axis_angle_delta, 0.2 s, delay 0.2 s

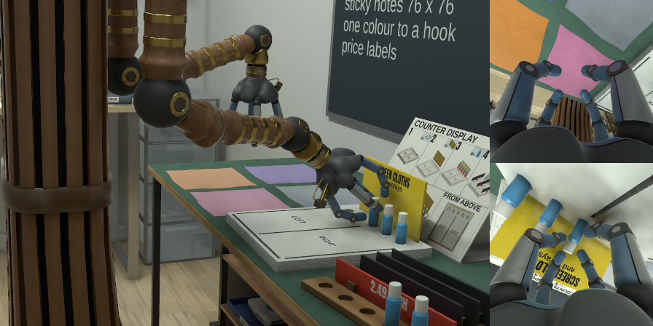R 644 -60 88, 78 -8 -62, 20 97 13, 37, tips 0 -27 179, 45 0 179, 0 30 182, -32 0 179. L 470 331 178, 0 0 -100, 97 -26 0, 60, tips 0 40 179, 40 0 179, 0 -40 179, -40 0 179. Base. Camera -239 -1459 548, 35 91 -23, 94 -35 4

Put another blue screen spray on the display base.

right position: 0.0 0.0 0.3; gripper: 4.2; thumb: 0.0 0.0 0.0; index: 0.0 0.0 0.0; middle: 0.0 0.4 -0.1; ring: 0.0 0.0 0.0
left position: 0.0 0.0 0.0; rotation: 1.00 0.00 0.05 0.1; gripper: 6.0; index: 0.0 0.0 0.0; middle: 0.0 0.0 0.0; ring: 0.0 0.0 0.0
base: 0.0 0.0 0.0
